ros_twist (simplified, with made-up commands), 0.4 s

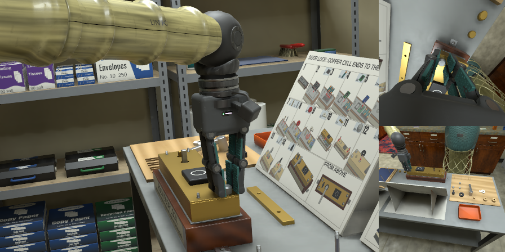R 662 -378 103, 0 0 -100, -98 -18 0, 19. Camera 509 -1206 381, 12 97 -21, 99 -14 -8

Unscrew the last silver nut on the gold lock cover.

twist: {linear: {x: 0.000, y: 0.002, z: -0.002}, angular: {x: 0.00, y: 0.00, z: -1.07}}
gripper: {position: 0.000}
